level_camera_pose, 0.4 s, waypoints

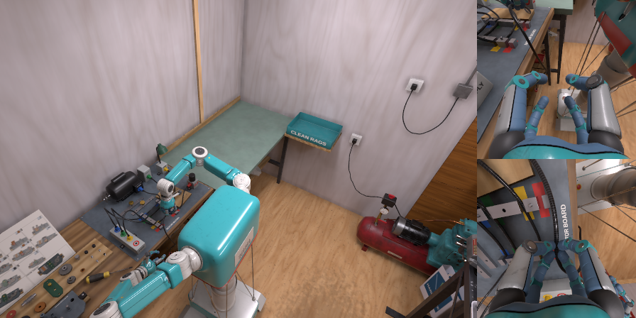R -355 1281 992, -4 100 -4, 4 -4 -100, 8, tips 0 -11 122, 12 0 122, 0 11 122, -11 0 121. L -359 1333 740, 41 43 81, 75 -66 -3, 42, tips 0 28 123, 27 0 123, 0 -27 123, -27 0 123. Base. Camera 2226, 2 65 76, 100 -4 0
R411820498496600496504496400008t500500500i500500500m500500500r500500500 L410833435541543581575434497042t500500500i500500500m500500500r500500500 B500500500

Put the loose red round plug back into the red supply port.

R413818498496600495506495400000t500509495i488500493m500486493r513500494 L414845438542536583574433492042
